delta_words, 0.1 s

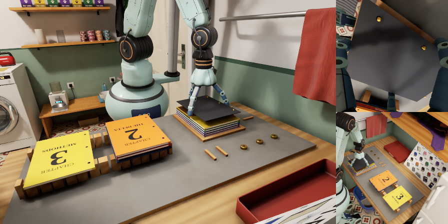R 123 291 716, 0 100 1, 41 1 -91, 142, tips 0 -88 142, 81 45 140, -81 45 140. Base. Camera 363, -2 40 92, 100 4 0

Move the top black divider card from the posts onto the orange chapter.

R up 17 tipaway 0t500505501i487496506m513495506 B500500500
